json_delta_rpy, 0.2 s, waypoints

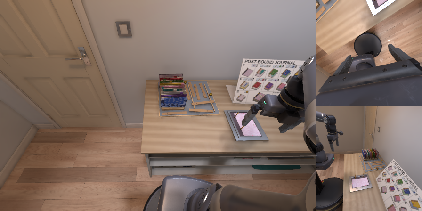R 329 -129 335, 0 0 -100, 0 -100 0, 110. Base. Camera 15 169 732, 62 14 -77, 22 -97 0

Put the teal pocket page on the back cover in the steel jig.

{"arm": {"position": {"x": 0.0, "y": -0.2, "z": 0.0}}, "base": {"forward": 23.9, "left": -36.2, "turn_left": 4.8}}
